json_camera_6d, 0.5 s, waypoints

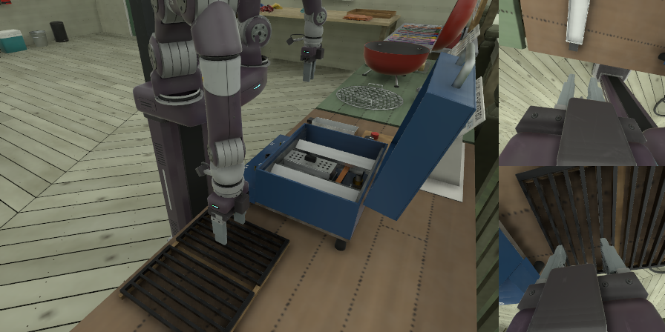R -46 151 721, 0 82 57, -53 49 -70, 68. L 239 -360 1198, 0 83 56, -53 47 -71, 28. Base. Camera 594, 0 -83 -56
{"right": {"position": [-0.046, 0.151, 0.721], "rotation": [0.849, 0.302, -0.434, -0.529, 0.486, -0.696], "gripper": 0.068}, "left": {"position": [0.239, -0.360, 1.198], "rotation": [0.850, 0.296, -0.435, -0.526, 0.475, -0.705], "gripper": 0.028}, "base": [0.000, 0.000, 0.000]}

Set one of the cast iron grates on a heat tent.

{"right": {"position": [-0.045, 0.162, 0.730], "rotation": [0.848, 0.309, -0.431, -0.530, 0.480, -0.699], "gripper": 0.061}, "left": {"position": [0.239, -0.360, 1.198], "rotation": [0.846, 0.301, -0.439, -0.533, 0.475, -0.700], "gripper": 0.028}, "base": [0.000, 0.000, 0.000]}
